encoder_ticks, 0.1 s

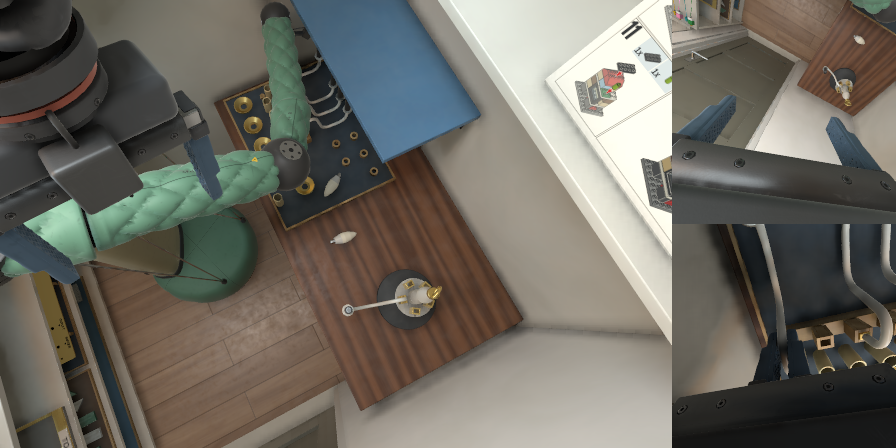R joints 64 -15 -102 74 65 -79 -106, 551 428 122, 4 1 -100, 35 -94 0, 10. L joints 124 1 -72 91 126 -89 43, 464 -313 933, -6 -28 -96, 83 51 -20, 110. Torso joints 921. Base. Camera 601 -400 1215, 5 24 -97, 99 -11 2
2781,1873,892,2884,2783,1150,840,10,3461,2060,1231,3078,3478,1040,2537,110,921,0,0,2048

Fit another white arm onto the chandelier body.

2799,1881,908,2917,2793,1126,854,0,3461,2060,1231,3078,3478,1040,2537,110,921,0,0,2048
